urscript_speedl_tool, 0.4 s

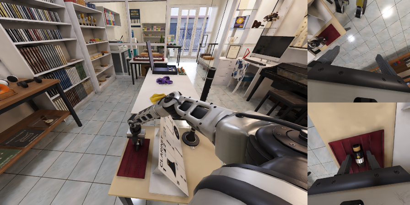R -110 627 425, 0 100 0, 100 0 -9, 45. L -314 126 44, 0 100 0, -80 0 -60, 110. Base. Camera 655, 0 57 82, 100 0 0

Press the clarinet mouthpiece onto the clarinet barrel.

speedl(in_tool([-0.001, 0.000, 0.001, 0.00, 0.00, 0.00]), a=5) # right
rq_move(253) # right
speedl(in_tool([0.000, 0.000, 0.000, 0.00, 0.00, 0.00]), a=5) # left
rq_move(0) # left
set_base([0.000, 0.000, 0.000])
